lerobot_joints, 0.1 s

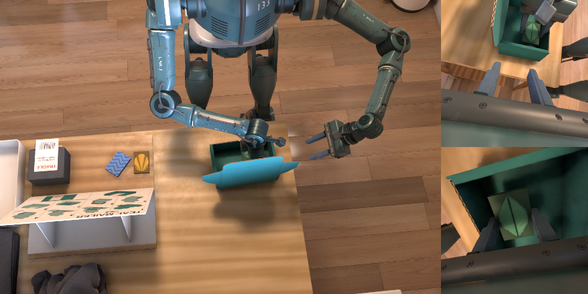R joints 54 7 -75 83 54 -94 -24, 422 32 811, -1 1 -100, 100 7 0, 54. L joints 45 60 -53 96 110 -67 -67, 458 215 918, 3 -71 -70, -100 -5 1, 45. Torso joints 412. Base. Camera 965 -155 2323, -36 5 -93, 8 100 2
{"right_j1.pos": 54.1, "right_j2.pos": 6.7, "right_j3.pos": -74.9, "right_j4.pos": 82.8, "right_j5.pos": 53.7, "right_j6.pos": -93.7, "right_j7.pos": -24.1, "right_grip.pos": 49, "left_j1.pos": 45.3, "left_j2.pos": 60.0, "left_j3.pos": -52.6, "left_j4.pos": 95.5, "left_j5.pos": 110.3, "left_j6.pos": -67.4, "left_j7.pos": -67.1, "left_grip.pos": 41, "t1.pos": 412.0, "forward.pos": 0.0, "left.pos": 0.0, "turn_left.pos": 0.0}

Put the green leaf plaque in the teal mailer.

{"right_j1.pos": 52.2, "right_j2.pos": 6.3, "right_j3.pos": -76.1, "right_j4.pos": 79.8, "right_j5.pos": 51.9, "right_j6.pos": -90.3, "right_j7.pos": -25.5, "right_grip.pos": 44, "left_j1.pos": 45.3, "left_j2.pos": 60.0, "left_j3.pos": -52.6, "left_j4.pos": 95.5, "left_j5.pos": 110.3, "left_j6.pos": -67.5, "left_j7.pos": -67.2, "left_grip.pos": 41, "t1.pos": 412.1, "forward.pos": -0.1, "left.pos": -0.1, "turn_left.pos": 0.0}
